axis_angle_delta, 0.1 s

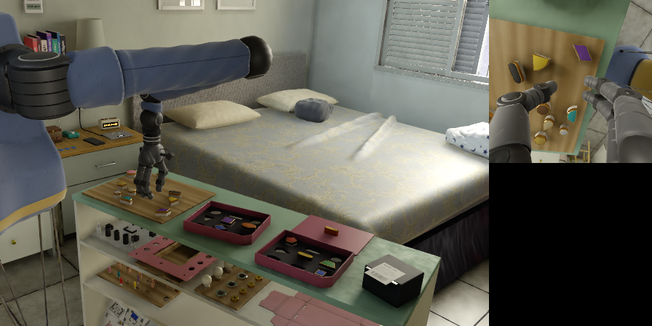R 608 -59 83, -1 -1 -100, -100 -9 1, 46, tips 0 -35 177, 15 33 178, -15 33 178. Base. Camera -597 -1172 798, 80 49 -35, 53 -84 5

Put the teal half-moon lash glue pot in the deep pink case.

position: -1.1 5.6 -0.4; rotation: 0.80 -0.29 -0.52 0.6; gripper: 4.6; thumb: 0.0 0.0 0.0; index: 0.0 0.0 0.0; middle: 0.0 0.0 0.0
base: 0.0 0.0 0.0
